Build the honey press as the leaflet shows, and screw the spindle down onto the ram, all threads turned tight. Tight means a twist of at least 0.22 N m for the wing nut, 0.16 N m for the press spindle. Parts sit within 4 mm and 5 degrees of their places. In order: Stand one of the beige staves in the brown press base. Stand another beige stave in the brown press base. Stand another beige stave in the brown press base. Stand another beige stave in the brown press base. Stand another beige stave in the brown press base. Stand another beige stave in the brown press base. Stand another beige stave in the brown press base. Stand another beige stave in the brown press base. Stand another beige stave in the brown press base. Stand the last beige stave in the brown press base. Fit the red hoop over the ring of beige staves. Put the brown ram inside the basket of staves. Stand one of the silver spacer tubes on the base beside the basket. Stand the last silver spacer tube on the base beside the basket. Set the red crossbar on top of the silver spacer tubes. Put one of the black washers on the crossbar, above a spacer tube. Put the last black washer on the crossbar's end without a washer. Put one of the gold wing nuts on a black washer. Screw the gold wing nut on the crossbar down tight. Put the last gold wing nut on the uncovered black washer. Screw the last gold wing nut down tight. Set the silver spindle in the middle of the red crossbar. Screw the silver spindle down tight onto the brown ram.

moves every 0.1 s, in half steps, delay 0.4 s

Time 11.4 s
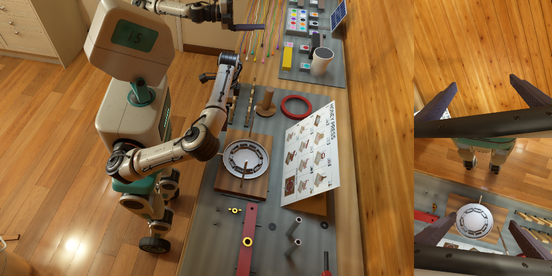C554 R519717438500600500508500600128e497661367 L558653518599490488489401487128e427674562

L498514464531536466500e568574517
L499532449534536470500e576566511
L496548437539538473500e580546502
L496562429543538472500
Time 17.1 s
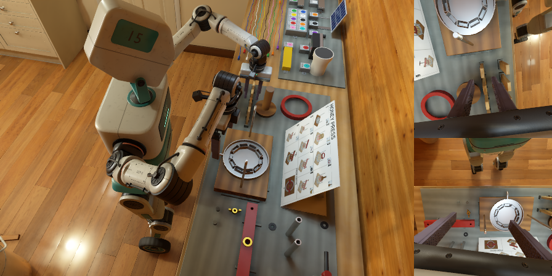C554 R515701396500600501536499593128e480656333 L552742489499600500402499521042e497672539

R489528398498530500500 L500520500
R487528398498532500500 L500510500
R485528399498530500500
R487526405498528500500e449540464 L500500500
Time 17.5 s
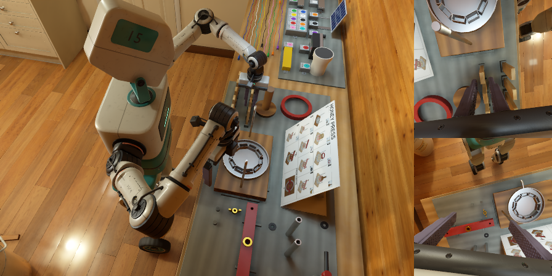C554 R512708370500600501559499581128e469664316 L552756489500600500402500521027e498677540

R489524416498526500500e455534473
R493518442498518500500e469526482
R494512464498510500500
R498506484498506500500
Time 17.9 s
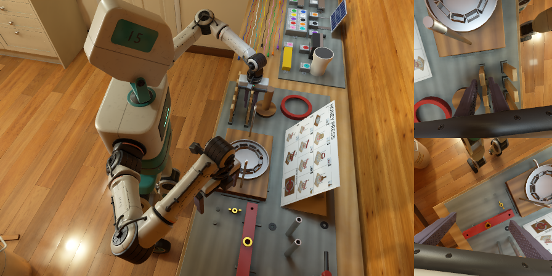C554 R509714348500600501576499565128e458676304 L552758489500600500402500521027e498678540

hold
hold
hold
L500508498
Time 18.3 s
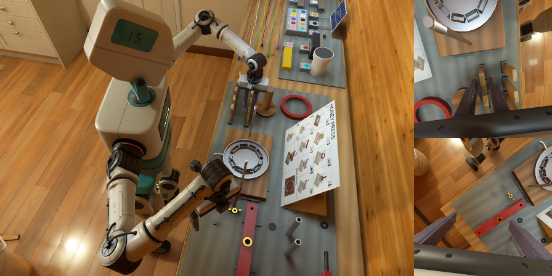C554 R508718336500600500584500555128e450682300 L552758489500600500402500521027e498678540

L502518498500500500493
R500500500 L503532497
L503538497500498500500
L500532500
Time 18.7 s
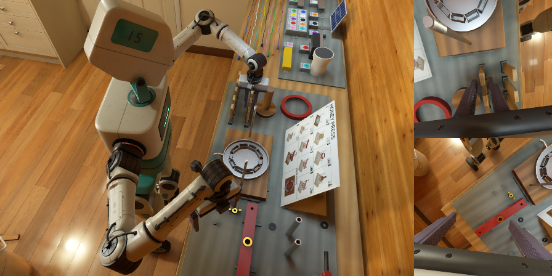C554 R508718336500600500584500554128e450682300 L552758489500600500402500521027e498678540

L500522500
L500512500
hold
hold
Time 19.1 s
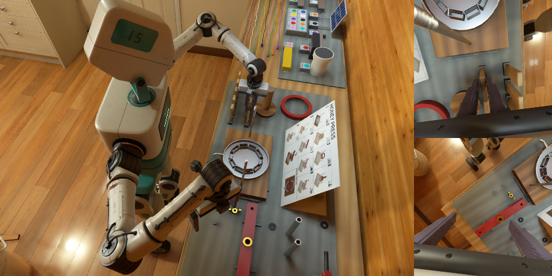C554 R508718336500600500584500554128e450682300 L553765488500600500402500520020e500680539

L500500500500500500480
hold
hold
hold
L500498500
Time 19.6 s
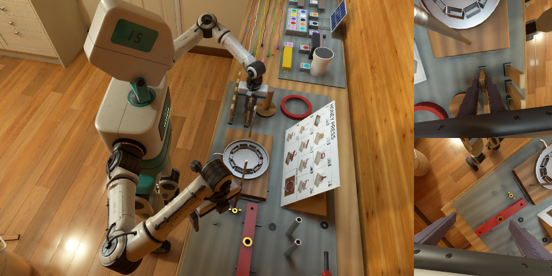C554 R508718336500600500584500554128e450682300 L553767488500600500402500520020e501681539

L500488500
L500474500
L503456497e495478495
L510442490e499472486
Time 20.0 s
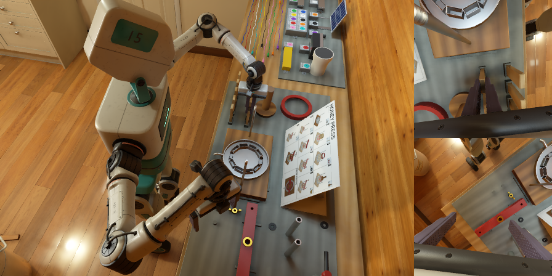C554 R508718336500600500584500554128e450682300 L553767488500600500402500520011e501682539

L524442468e515476466
L537452445e530482444
L540466425e540486425
L537474412e539488417
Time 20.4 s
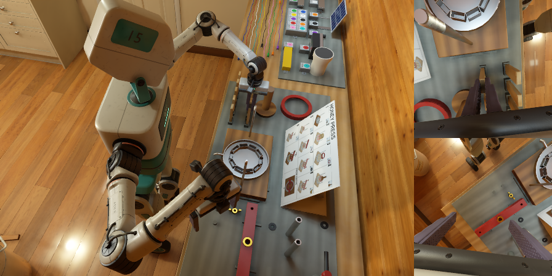C554 R508718336500600500584500554128e450682300 L553761488500600500402500520011e500679539

L530480405
L523484401
L514488400
L506490398
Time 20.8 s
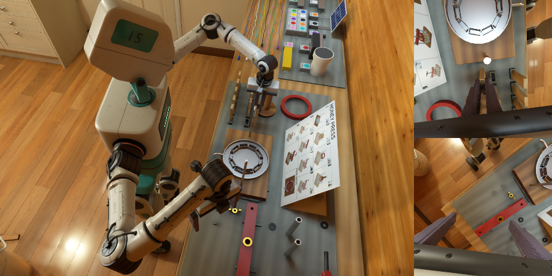C554 R508718336500600500584500554128e450682300 L561750474500600501402499520011e506675527

L499492398500502500500
L493492399
L489496408e501502422
L486498419498500498500e498500435
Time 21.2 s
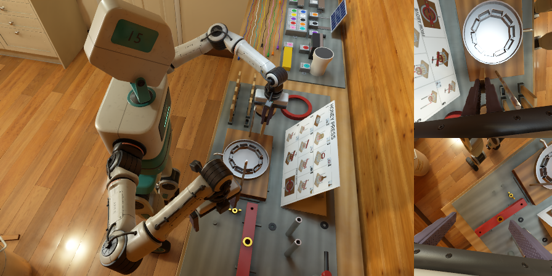C554 R508718336500600500584500554128e450682300 L565747452500600501402500520011e513674508

L490504445
L493514471
L497518488
L500518498
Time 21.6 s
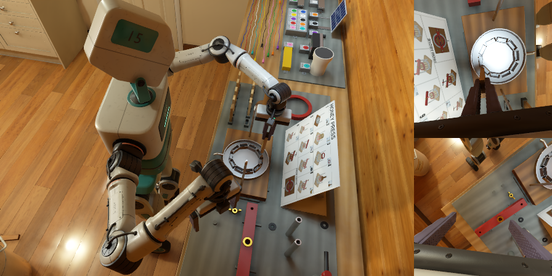C554 R508718336500600500584500554128e450682300 L564745431499600501402499521011e515675489

L500512500
hold
hold
L500508498
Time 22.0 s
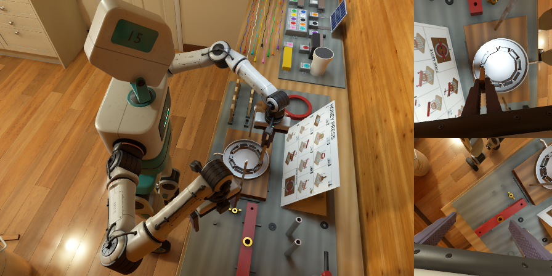C554 R508718336500600500584500554128e450682300 L562748424500600500402500521011e515677483

L499518496502500500500
L499526496
L500526498500500498516
L500526500
L500522500500500500500
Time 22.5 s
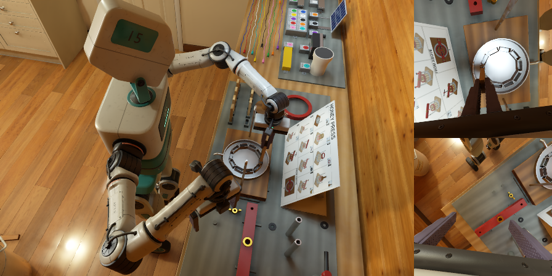C554 R508718336500600500584500554128e450682300 L562750424500600500402500521011e515678483

L500512500
hold
hold
hold
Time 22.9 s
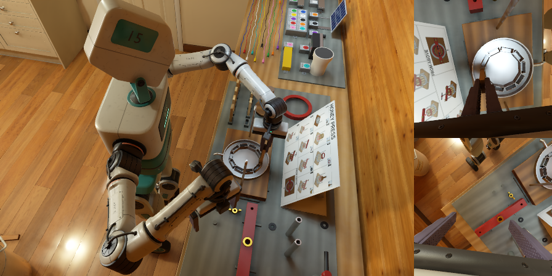C554 R508718336500600500584500554128e450682300 L562755424501600500402501521011e516680483

hold
hold
hold
hold
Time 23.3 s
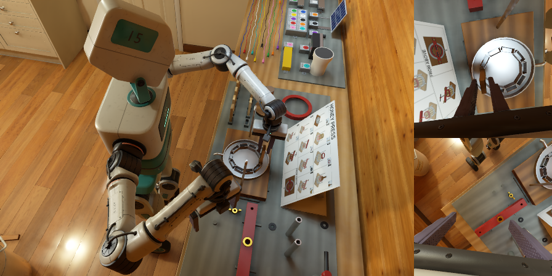C554 R508718336500600500584500554128e450682300 L562757424501600501402501521027e516681483

hold
hold
L500488500
L500474500
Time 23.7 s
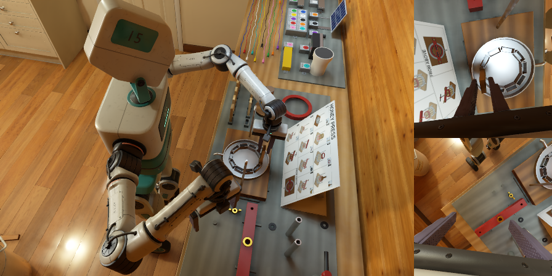C554 R508718336500600500584500554128e450682300 L562757424501600501402501521027e516681483

L498460500
L491456506
L475470526
L455488547
L443498566e485464587
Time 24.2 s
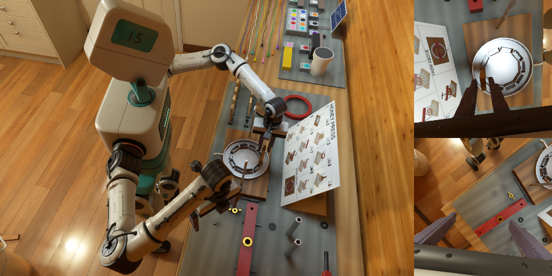C554 R508718336500600500584500554128e450682300 L562753424501600500402501521027e516680483

L438500578e479466595
L441502583e475476598
L446504588e472486594
L451506591e468494593
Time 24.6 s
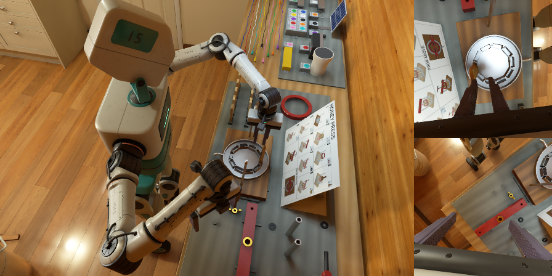C554 R508718336500600500584500554128e450682300 L555748431501600501402501521027e514674491

L456506594e462500593
L462506597501500504500e457506590
L469508597e454514588
L474512600e452520585
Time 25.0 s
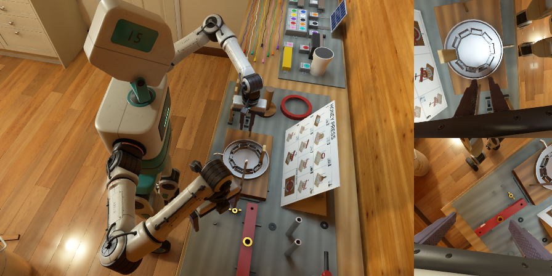C554 R508718336500600500584500554128e450682300 L544748447502600500402502521027e508668513

L480512601e448526579
L486512593e450528569
L492514582e455526555
L498516556
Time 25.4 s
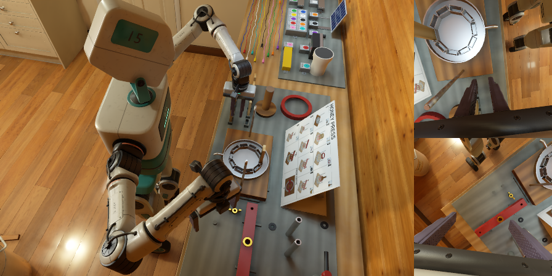C554 R508718336500600500584500554128e450682300 L534750471501600500402501521027e499669533

L501518531
L501522512
L500520502500500500500
L500512500
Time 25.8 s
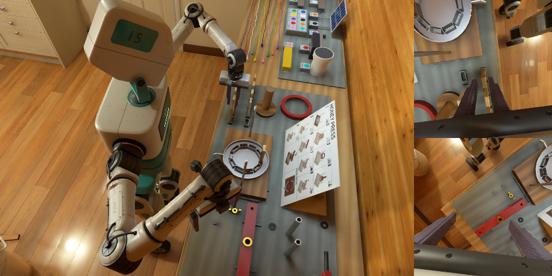C554 R508718336500600500584500554128e450682300 L531753489500600500402500521027e487675549

hold
hold
hold
L502508498
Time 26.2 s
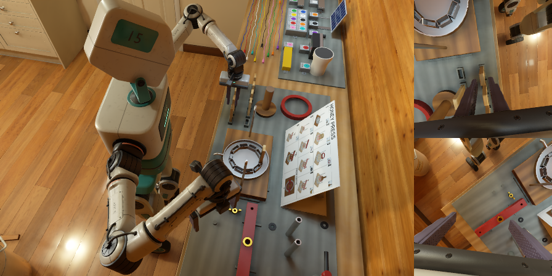C554 R508718336500600500584500554128e450682300 L531757493500600500402500521027e486678552

L503518497500498500494
L504530499
L502538500
L500534498
L500524498
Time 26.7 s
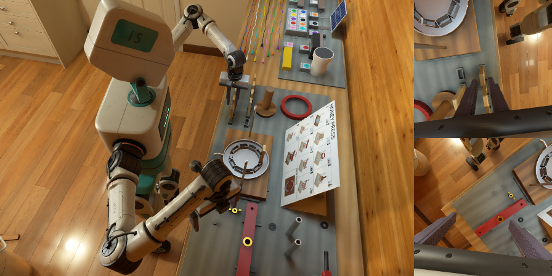C554 R508718336500600500584500554128e450682300 L532758493500600500402500521027e486679552

hold
L500502502
L500500500500500500479
L500500500
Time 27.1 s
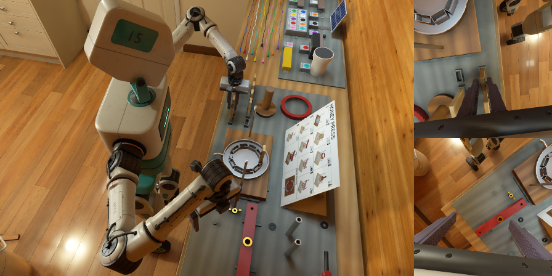C554 R508718336500600500584500554128e450682300 L532765492500600500402500520021e488681551

hold
hold
L500498500
L500488500
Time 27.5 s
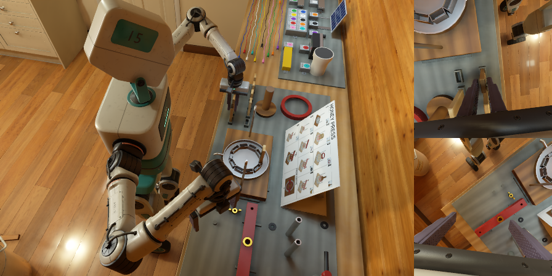C554 R508718336500600500584500554128e450682300 L532767492500600500402500520021e488681551

L500472500
L501450496500504500500
L504430489500508500500
L509424469500514500500
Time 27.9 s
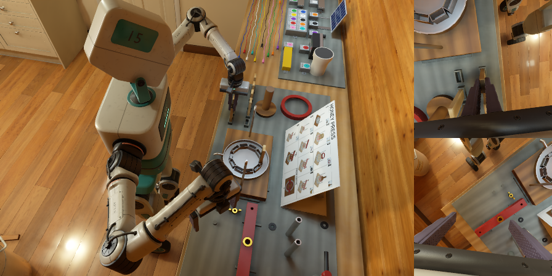C554 R508718336500600500584500554128e450682300 L532766492500600500402500520011e488681551

L518426445500518500500
L524436427500520500500
L528446416500520500500
L527456412500520500500e544464422
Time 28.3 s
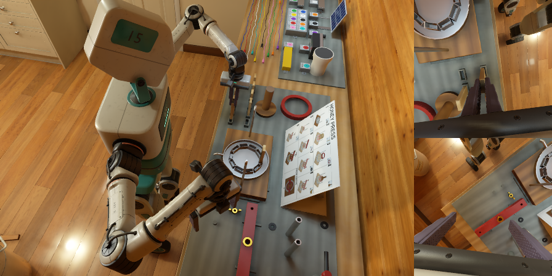C554 R508718336500600500584500554128e450682300 L533754491500600500403500524011e487678551

L529462409500520500500e539470419
L530464407500520498500e537478418
L530466407500520498500e534486416
L530468407498520498500e531490413
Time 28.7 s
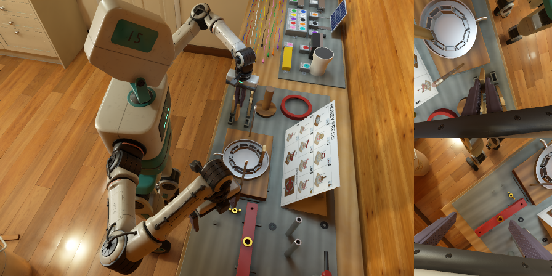C554 R508718336500600500584500554128e450682300 L538740474500600500408500539011e495671539

L530470407498520500500e527494410
L530472407500520500500e521498403
L530472405500520498500
L529476403500520498500
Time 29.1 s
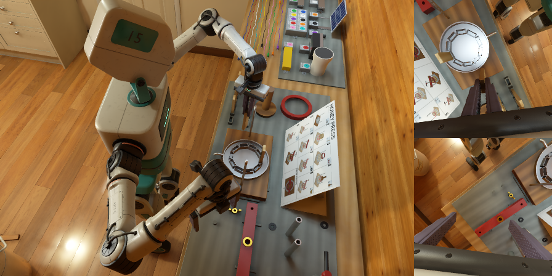C554 R508718336500600500584500554128e450682300 L544733456500600501414499551011e504665519

L530482407500520498500
L527496418500516498500
L522510434498512498500
L516534462
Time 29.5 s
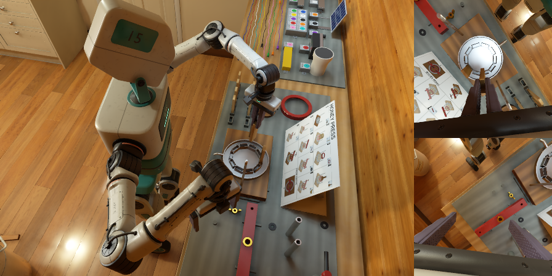C554 R508718336500600500584500554128e450682300 L551726432499600500425499566011e510665497

L509560486500502498500
L503576497
L500578500
L498562500
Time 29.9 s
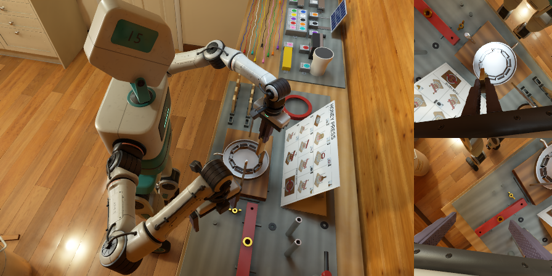C554 R508718336500600500584500554128e450682300 L556727415499600500433499574011e511670475

L500544500
L500530500
L500522500e500502502
hold
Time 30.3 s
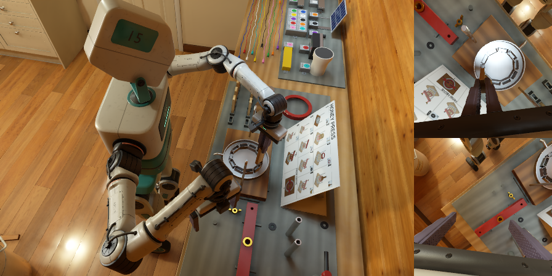C554 R508718336500600500584500554128e450682300 L557741414500600500433500574011e514677475

L500502500
hold
hold
L498508500
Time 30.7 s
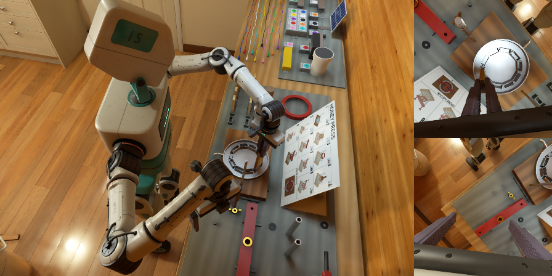C554 R508718336500600500584500554128e450682300 L557749415500600500433500574011e515679477

L498518500
L500526502498500498500
L500528502498500498516
L498526500
L500520500
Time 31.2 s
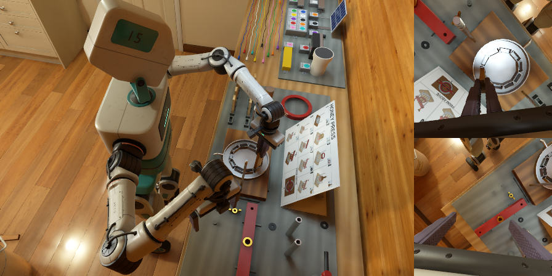C554 R508718336500600500584500554128e450682300 L557750415500600500433500574011e515679477

L500512500
hold
hold
hold
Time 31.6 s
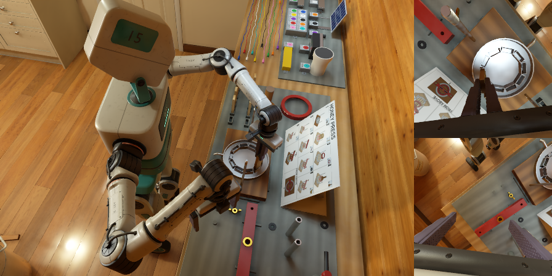C554 R508718336500600500584500554128e450682300 L557756415501600499433501574011e516681478

hold
hold
hold
L500486500
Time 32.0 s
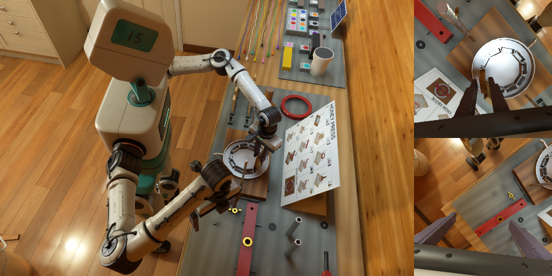C554 R508718336500600500584500554128e450682300 L557757415500600499433501574027e516682478

L500472500
L500460502
L504456509
L514470534500492500500
L524490562500486502500
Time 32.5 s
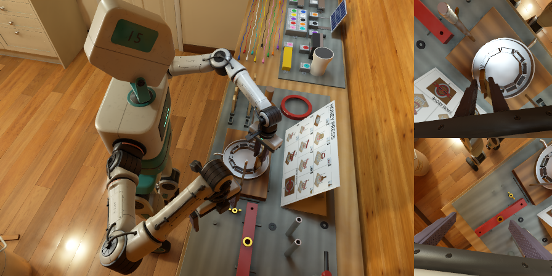C554 R508718336500600500584500554128e450682300 L557757415500600499433501574027e516682478

L530500586500484502500
L526502597500480500500
L521502602500480500500e495486579
L517502603502480500500
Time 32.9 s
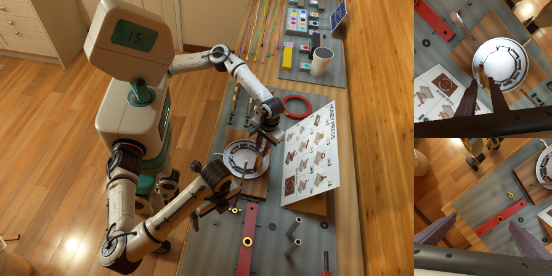C554 R508718336500600500584500554128e450682300 L558748418501600499431501572027e515678481

L511504604502480502500
L507506605500478502500
L501506604500478500500
L497506603500480500500
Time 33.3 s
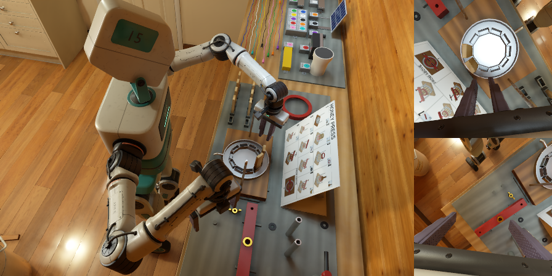C554 R508718336500600500584500554128e450682300 L564748439500600499421501562027e515676497

L490506603500480500500
L487508604502480502500e465498572
L480510603502480502500e460498569
L476508600502480502500
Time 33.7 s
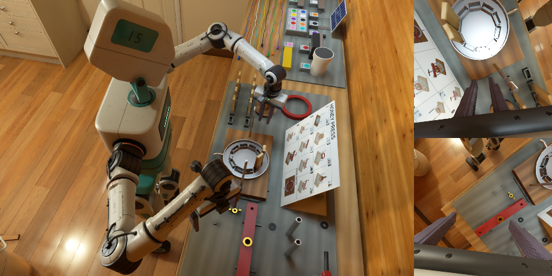C554 R508718336500600500584500554128e450682300 L565749462500600499412501548027e512676515

L472510593500482502500
L471510578500484500500
L476514555502488500500
L486518530502492502500
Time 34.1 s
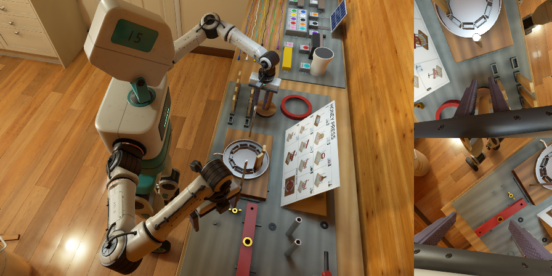C554 R508718336500600500584500554128e450682300 L562751485501600500406501534027e503676532

L494522512
L498522502
L500512500
hold
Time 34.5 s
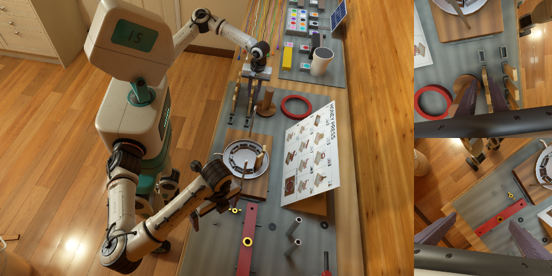C554 R508718336500600500584500554128e450682300 L556753502501600500403501522027e494679545

hold
L502508498
L503518497500500500494
L503532497
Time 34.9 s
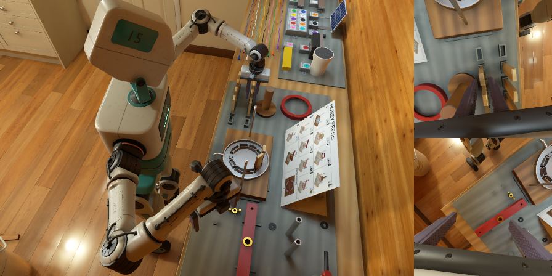C554 R508718336500600500584500554128e450682300 L555758504500600500402500521027e494681546

L502540500500498500500
L502534500e504508499
L500522500e502504500
L500510498
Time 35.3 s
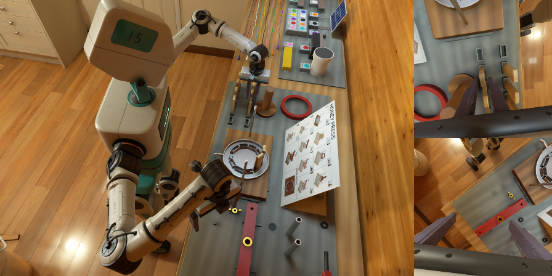C554 R508718336500600500584500554128e450682300 L556759503500600500402500521027e495681546

hold
hold
L500498500500500500479
hold
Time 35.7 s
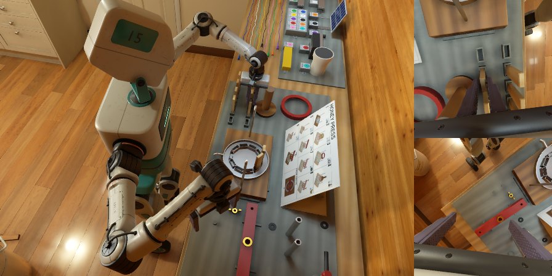C554 R508718336500600500584500554128e450682300 L556766503500600500402500520021e496683545

hold
hold
hold
hold
L500498500
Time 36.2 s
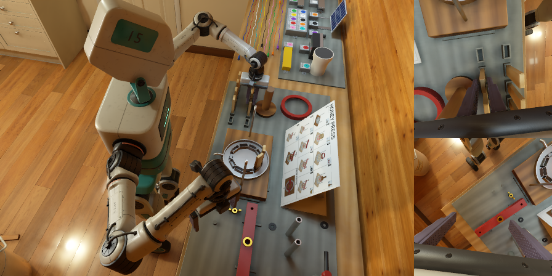C554 R508718336500600500584500554128e450682300 L556767503500600500402500520021e496683545

L500488500
L502474500
L503452495
L509436486
L518438461500494500500e515468468
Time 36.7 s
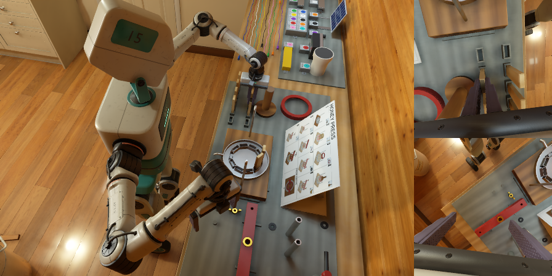C554 R508718336500600500584500554128e450682300 L556767503500600500402500520011e496683545

L526450435500484500500e531466446
L526464414500476500500e538472434
L523474401500470500500
L515482396500468498500
